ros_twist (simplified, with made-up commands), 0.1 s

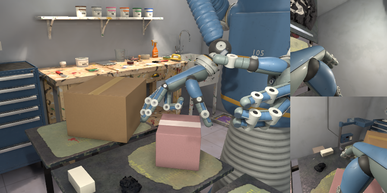R 671 16 184, 32 28 -91, 67 -74 1, 154, tips 28 -36 189, 39 188 189, 7 198 193, -19 65 107. L 729 262 389, 87 -49 8, -48 -78 40, 154, tips 26 17 196, 37 -167 199, 7 -168 200, -22 -169 194. Camera 1232 586 524, -57 -77 -30, -80 60 0

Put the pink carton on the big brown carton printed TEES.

right_twist: {linear: {x: -0.152, y: -0.108, z: 0.005}, angular: {x: 0.00, y: 0.00, z: 0.00}}
right_gripper: {position: 0.154}
right_thumb: {thumb_x: 0.000, thumb_y: 0.000, thumb_z: 0.000}
right_index: {index_x: 0.000, index_y: 0.000, index_z: 0.000}
right_middle: {middle_x: 0.000, middle_y: 0.000, middle_z: 0.000}
right_ring: {ring_x: 0.000, ring_y: 0.000, ring_z: 0.000}
left_twist: {linear: {x: 0.000, y: 0.001, z: 0.000}, angular: {x: 0.00, y: 0.00, z: 0.00}}
left_gripper: {position: 0.154}
left_thumb: {thumb_x: 0.000, thumb_y: 0.000, thumb_z: 0.000}
left_index: {index_x: 0.000, index_y: 0.000, index_z: 0.000}
left_middle: {middle_x: 0.000, middle_y: 0.000, middle_z: 0.000}
left_ring: {ring_x: 0.000, ring_y: 0.000, ring_z: 0.000}
